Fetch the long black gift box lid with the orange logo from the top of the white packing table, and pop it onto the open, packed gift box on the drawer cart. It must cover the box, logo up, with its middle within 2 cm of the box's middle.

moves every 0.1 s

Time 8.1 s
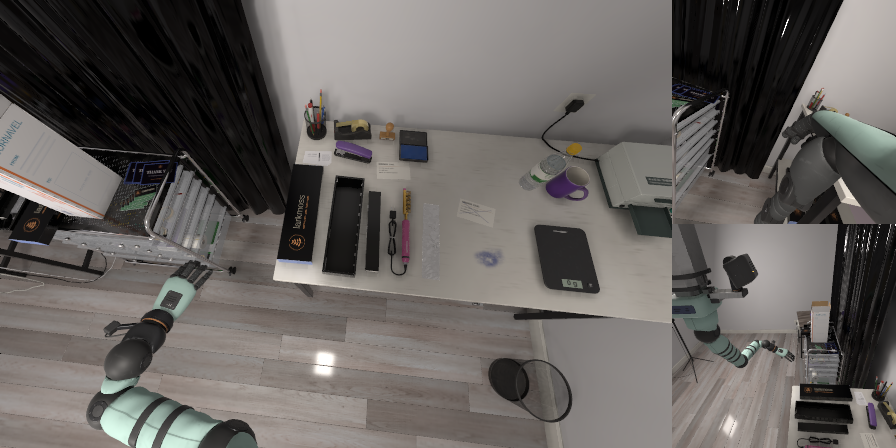C569 R394684276483594531533475591096t515488623i526605624m505606625r484606622l460602603e454637197

hold
B501503500
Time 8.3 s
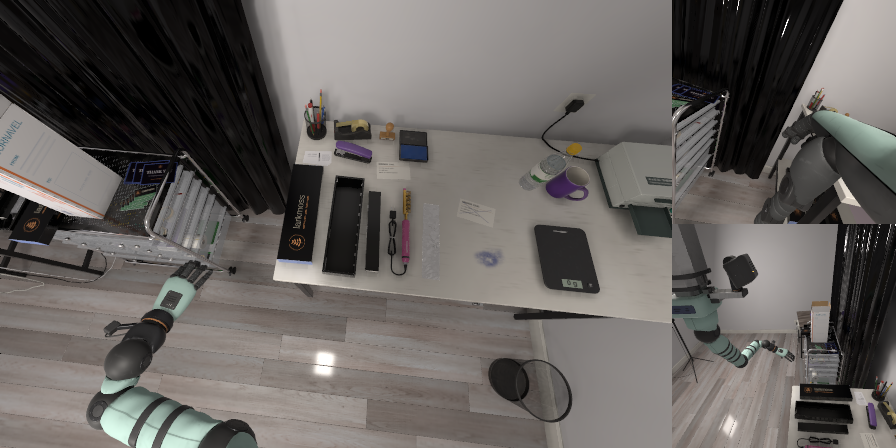C569 R394684276483594531533475591096t515488623i526605624m505606625r484606622l460602603e454637197

B502510500
B504520500
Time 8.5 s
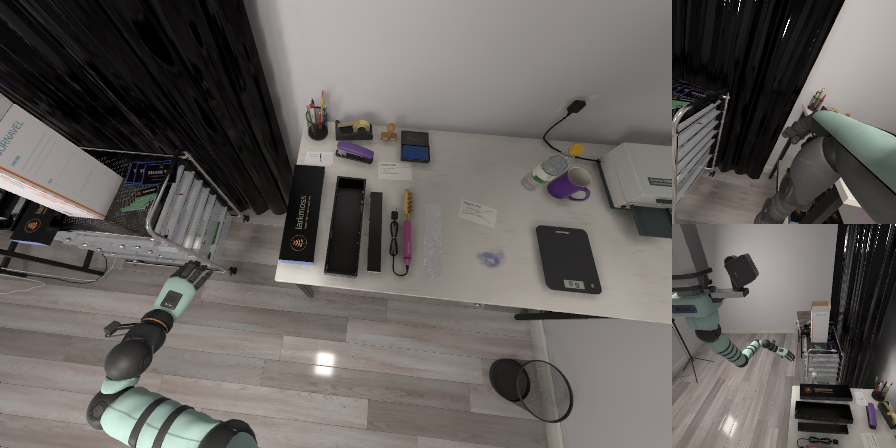C569 R394684276483594531533475591096t515488623i526605624m505606625r484606622l460602603e455637197

B507530500
B509539500
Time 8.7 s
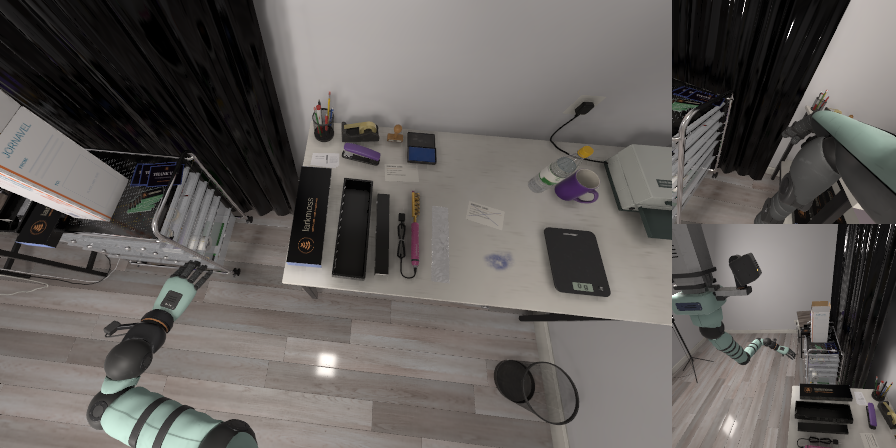C569 R394684276483594531533475591096t515488623i526605624m505606625r484606622l460602603e456637196

B511547500
B512554500
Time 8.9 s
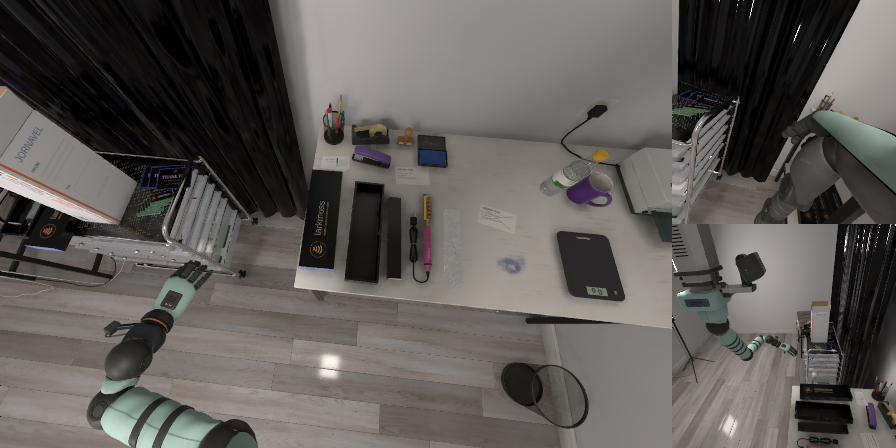C569 R394684276483594531533475591096t515488623i526605624m505606625r484606622l460602603e457637196

B513559500
B514562500
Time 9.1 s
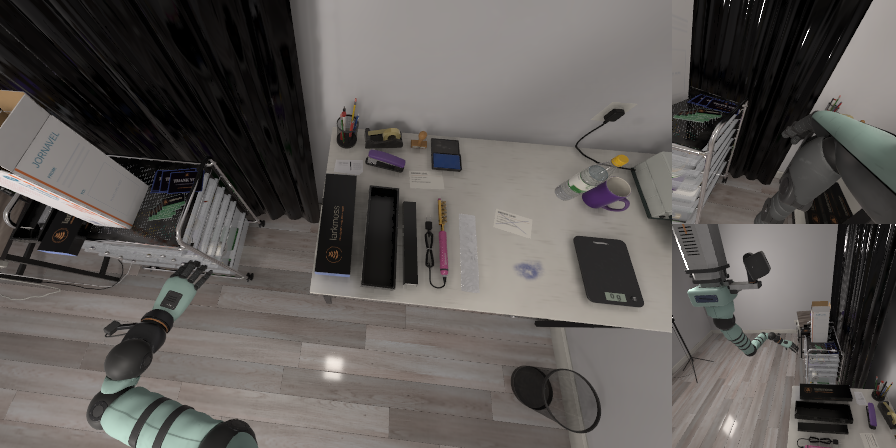C569 R394684276483594531533475591096t515488623i526605624m505606625r484606622l460602603e457637196

B515563500
B515564500
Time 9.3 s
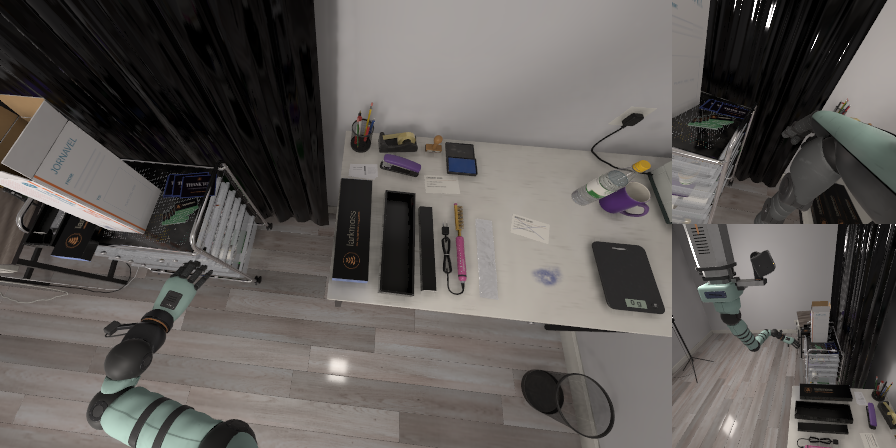C569 R394684276483594531533475591096t515488623i526605624m505606625r484606622l460602603e458637196

B514563500
B513560500
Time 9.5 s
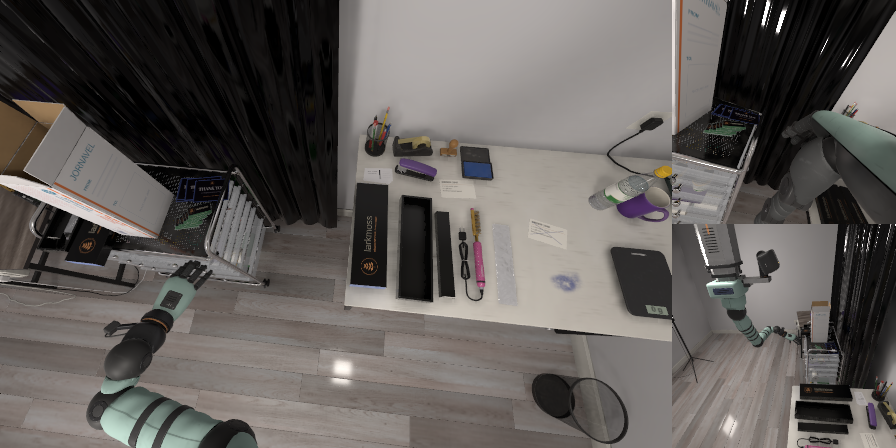C569 R394684276483594531533475591096t515488623i526605624m505606625r484606622l460602603e457637196

B513555500
B512549500
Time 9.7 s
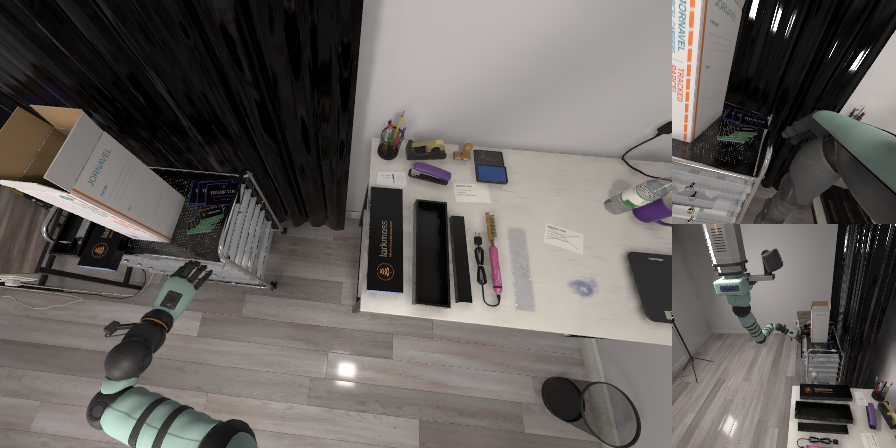C569 R393684276483594531533475591096t515488623i526605624m505606625r484606622l460602603e457637196

B510542500
B508535500
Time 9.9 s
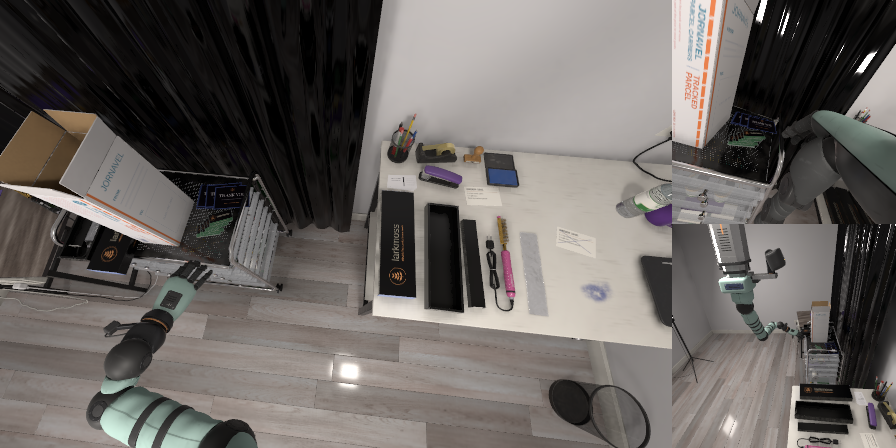C569 R393684276483594531533475591096t515488623i526605624m505606625r484606622l460602603e454637197

B506526500
B503516500
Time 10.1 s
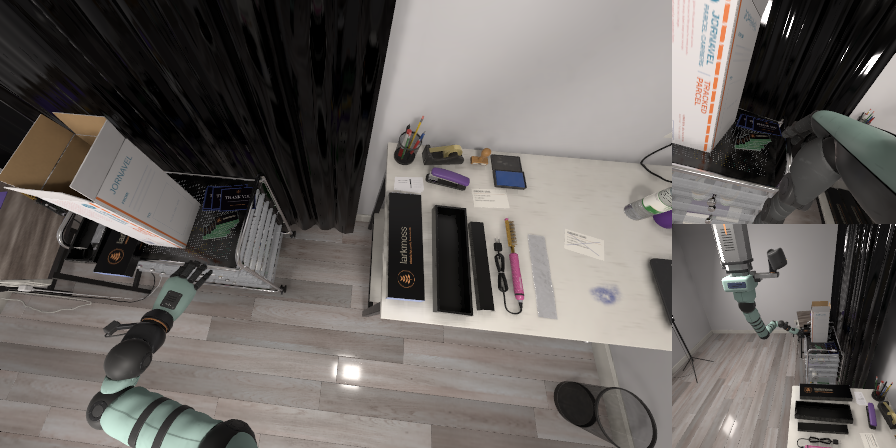C569 R393684276483594531533475591096t515488623i526605624m505606625r484606622l460602603e455637197

hold
hold
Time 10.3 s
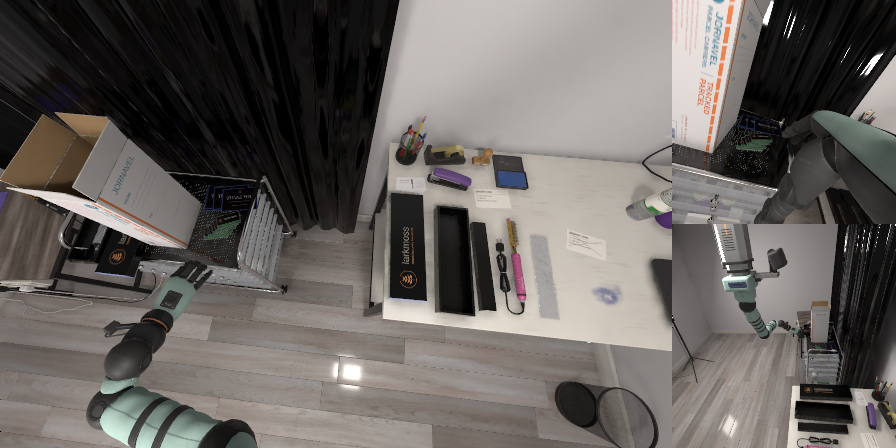C569 R393684276483594531533475591096t515488623i526605624m505606625r484606622l460602603e454637197

hold
hold
hold
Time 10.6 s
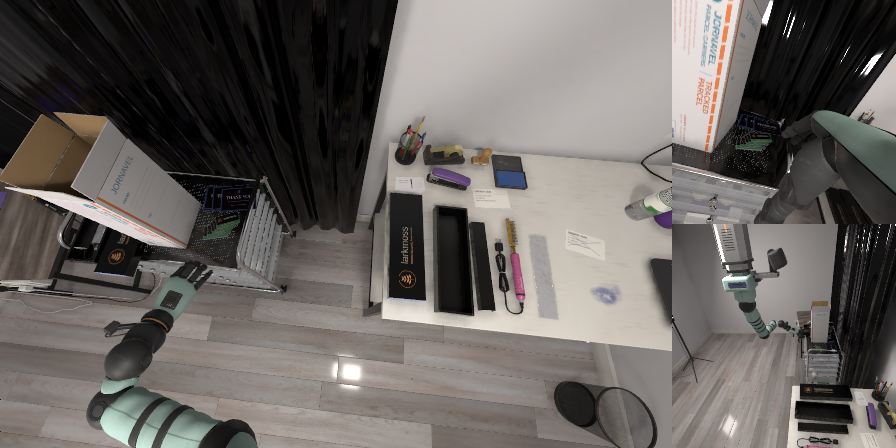C569 R394684276483594531533475591096t515488623i526605624m505606625r484606622l460602603e454637197

Rt500494498i501508497m500508499r499509497l499505497
Rt501489496i501507497l499504497
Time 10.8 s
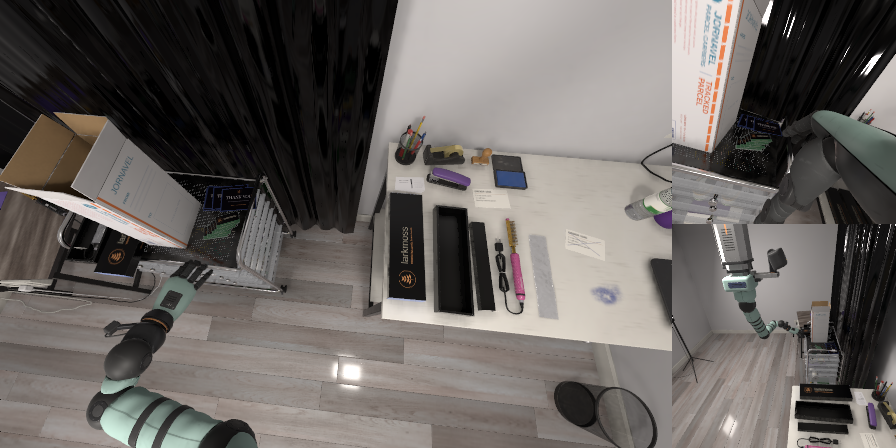C569 R394684276483594531533475591096t515485622i526609623m505611625r483611620l460605602e454637197

Ri501507497l499504497
Ri501506497m500502499l499504497
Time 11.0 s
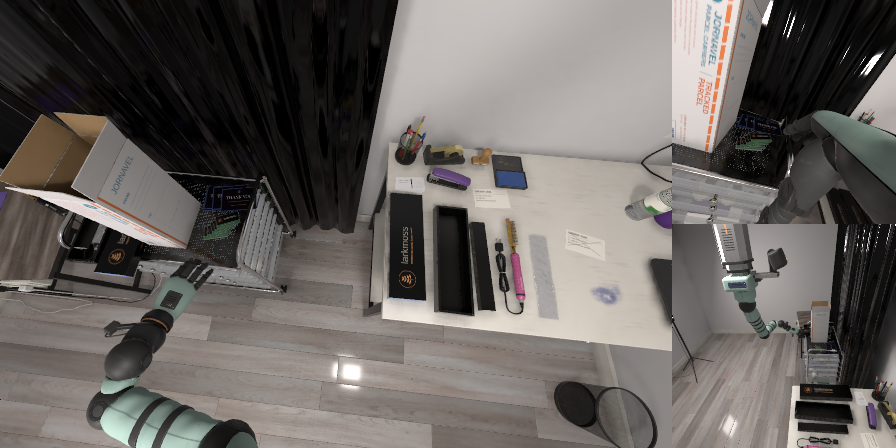C569 R394684276483594531533475591096t516479619i527612622m505614624r483615619l459607600e454637197

Ri501506497l499506496
Rl499505496
Rl499504497
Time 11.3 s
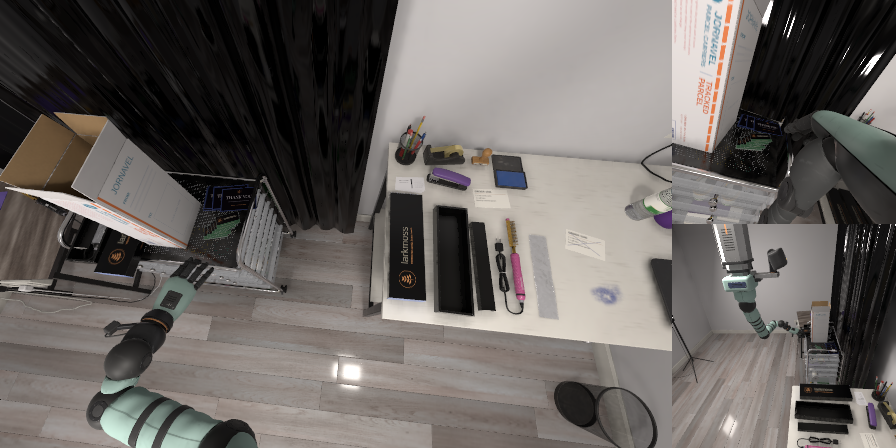C569 R394684276483594531533475591096t516477619i527614621m505615624r483615619l458611597e454637197

Rl499503497
hold
Rl499503497
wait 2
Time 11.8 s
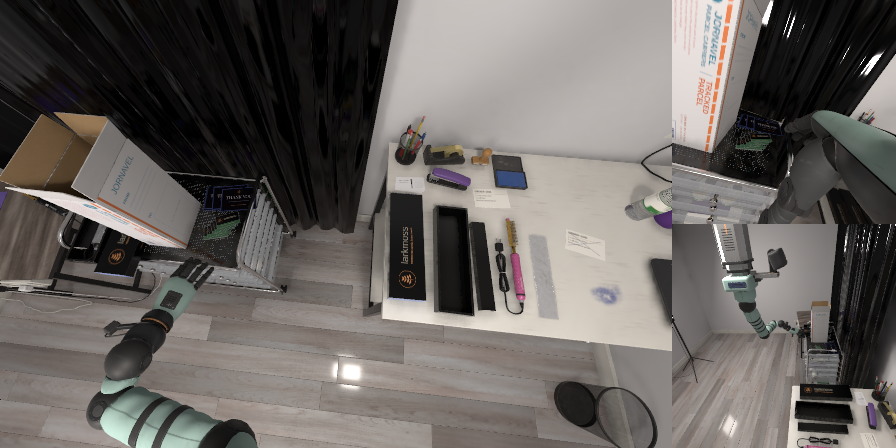C569 R394684276483594531533475591096t516477619i527615620m505615624r483615619l458613595e454637197

R510499511500503501500l499503497
R521498523500507501500l499503497
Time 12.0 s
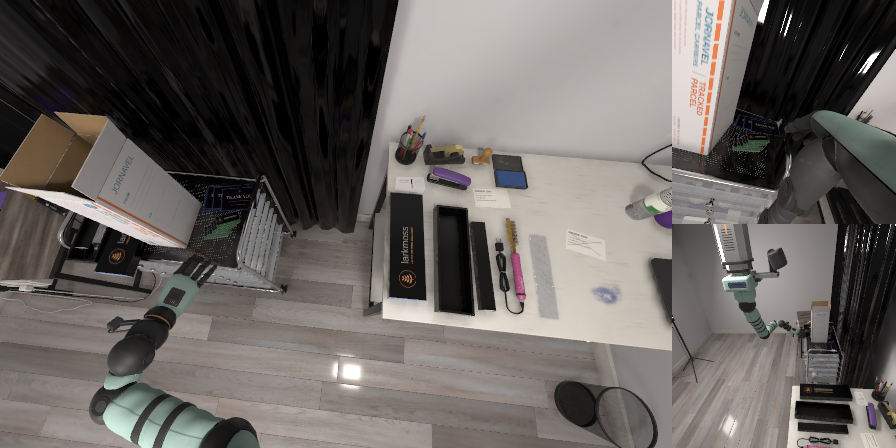C569 R397684279484593532536476590096t516477619i527615620m505615624r483615619l458613595e454637198

R532498533500509502500
R537496536500511502500l499503497
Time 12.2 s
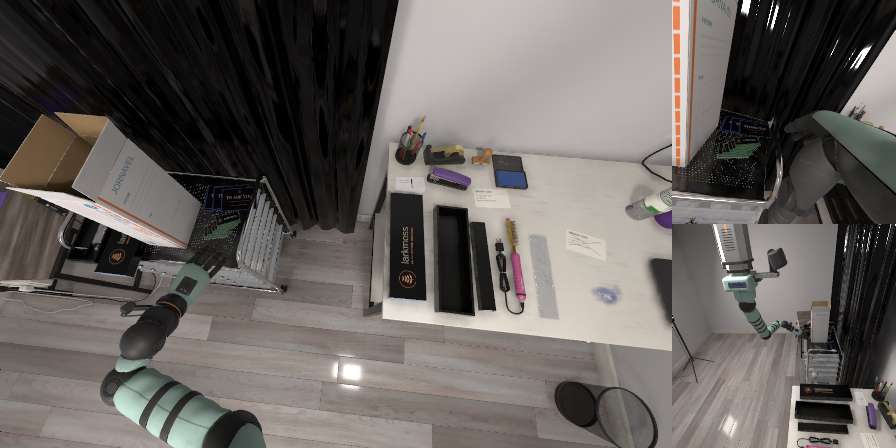C569 R404683287485593533543477587096t516477619i527615620m505615624r483615619l458614594e456637201

R544496538500512502500l499503497
R545494537500512503500l499503497
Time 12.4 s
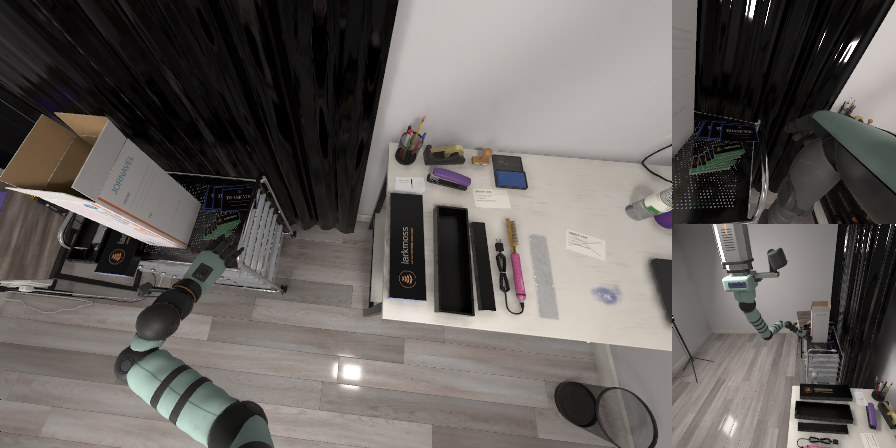C569 R414682295486593534551478583096t516477619i527615620m505615624r483615619l457615593e458637204

R549495534500512502500l499503497
R549495532500512502500l499503497
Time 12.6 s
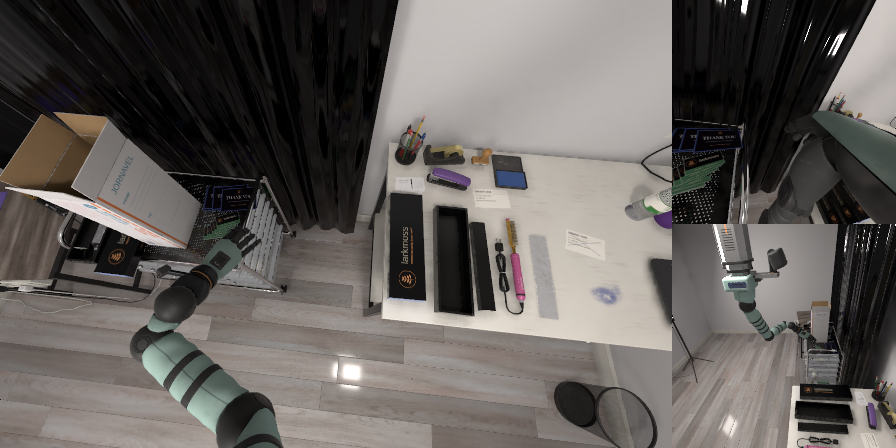C569 R422681301487593535557479579096t516477619i527615620m505615624r483615619l457616592e461638208

R551495530501513502500l499503497
R553495527501513502500l499503496
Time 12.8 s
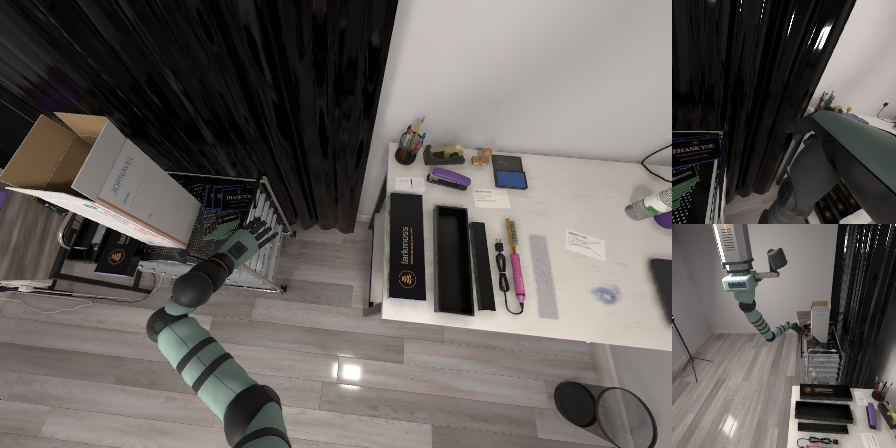C569 R437680310489592536567480571096t516477619i527615620m505615624r483615619l457619590e464638211

R554494524501512502500l499503496
R555494522501512502500l499503496
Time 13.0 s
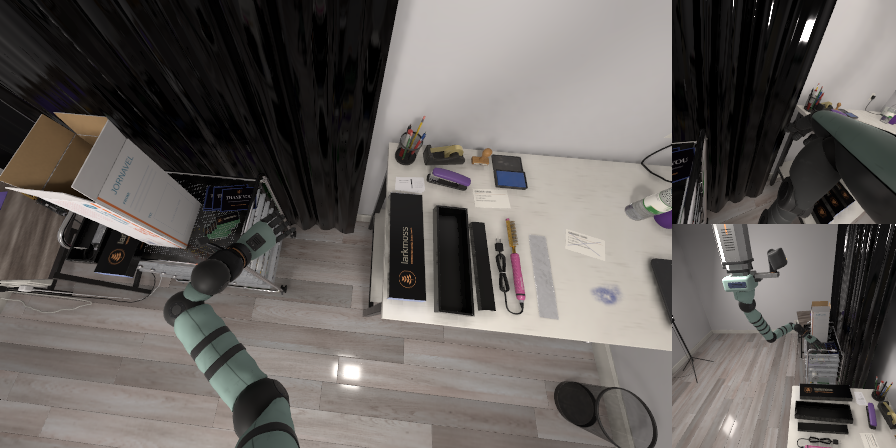C569 R446679314490592537572481567096t516477619i527615620m505615624r483615619l457619590e467638213

R555494519501512502500
R556494516501513502500
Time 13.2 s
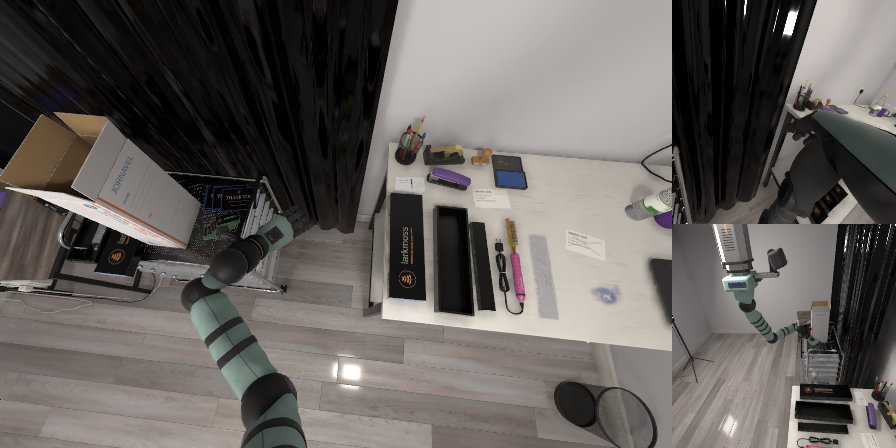C569 R461677319493592539580482558096t516477619i527615620m505615624r483615619l456619589e470638216

R558495513501513502500
R558495511501512502500l499503496
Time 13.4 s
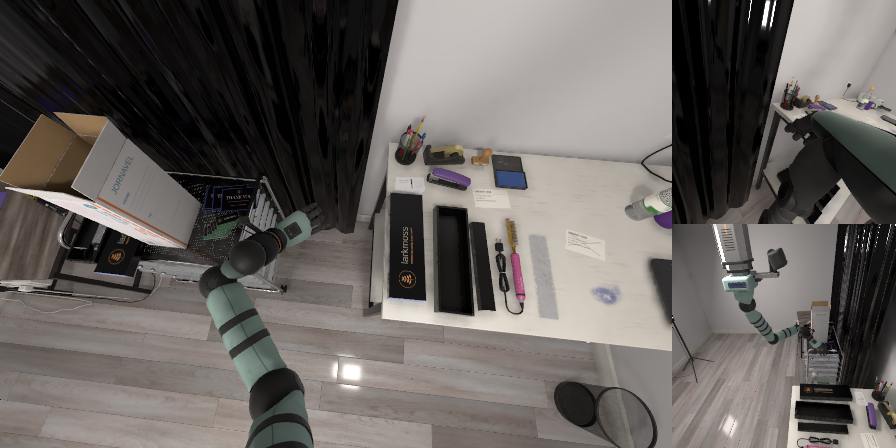C569 R471676321494591540584483552096t516477619i527615620m505615624r483615619l456619589e473638218

R558496507501512501500
R558496505502512501500
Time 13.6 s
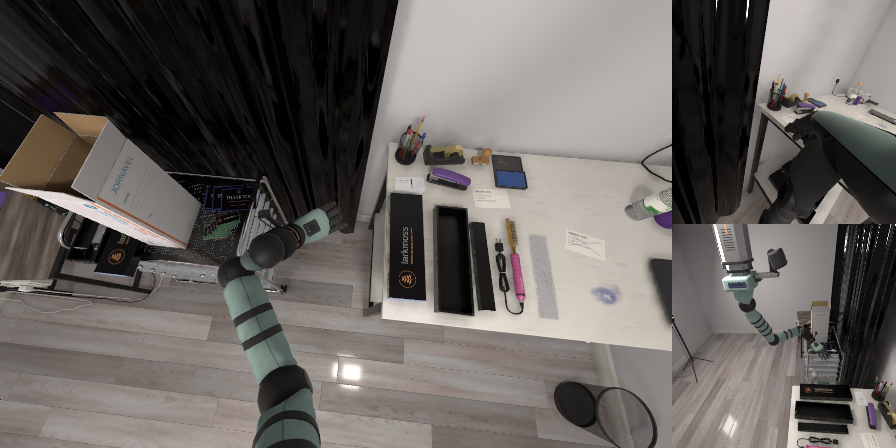C569 R488675323497591541590484541096t516477619i527615620m505615624r483615619l456620588e477639219

R559497502502512501500
R559497499502512501500l499503496
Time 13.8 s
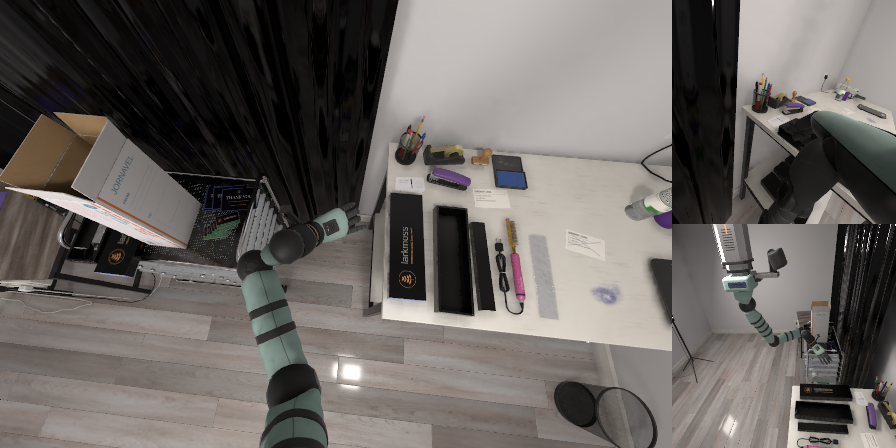C569 R501674324500590543593484533096t516477619i527615620m505615624r483615619l456620588e481639220

R558497496502513501500
R559499493501513501500
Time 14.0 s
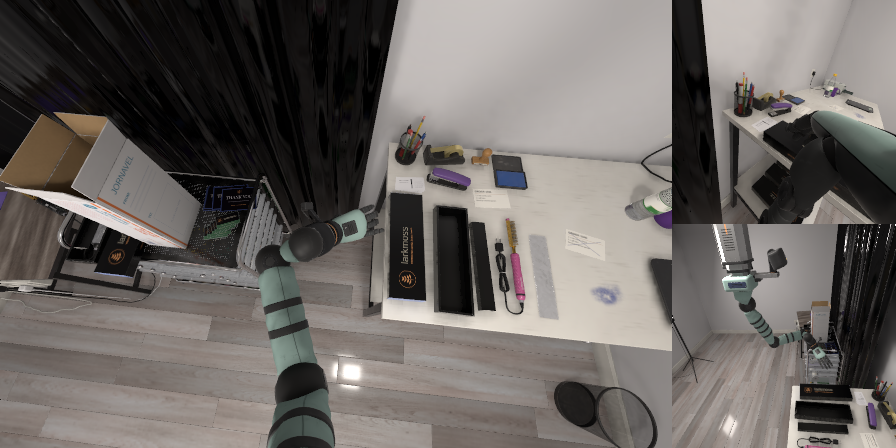C569 R514674323503590544596485523096t516477619i527615620m505615624r483615619l456621587e484639221

R559500490501512501500l499503496
R557500487502512501500
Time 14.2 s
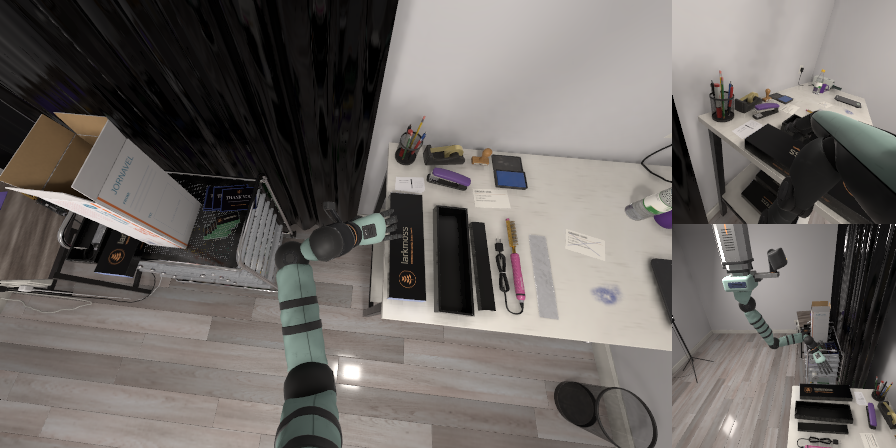C569 R528674320506590544598486514096t516477619i527615620m505615624r483615619l456622586e488640221

R555500485502512501500
R553500483502511501500l499503496
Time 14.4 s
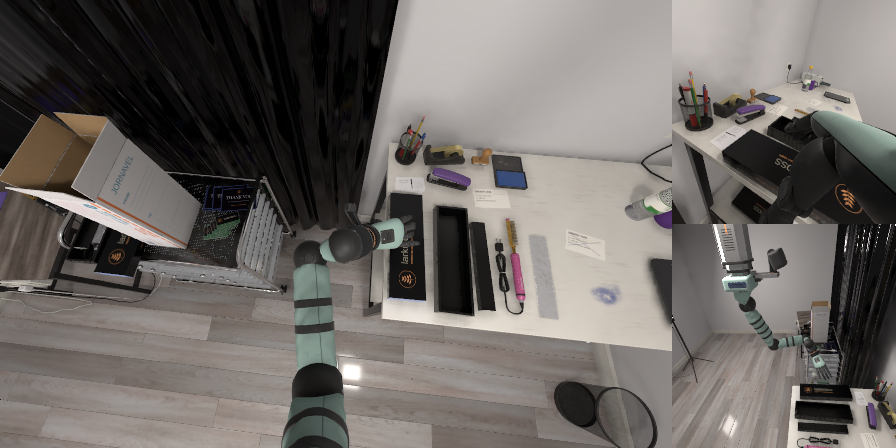C569 R540674317509589545599487505096t516477619i527615620m505615624r483615619l456623585e492640221

R546501483502510500500
R537502485502509500500l500501498
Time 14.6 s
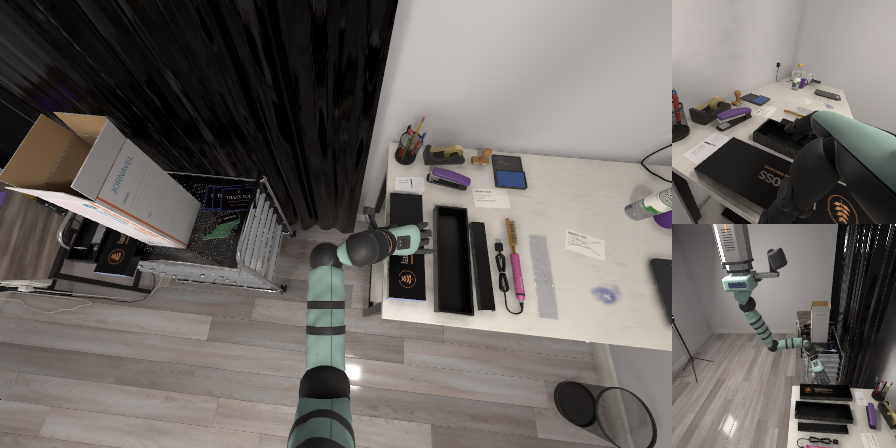C569 R550674313512588545599487498096t516477619i527615620m505615624r483615619l455625582e495640220

R528501488501507500500
R522500489501505500500l500498502
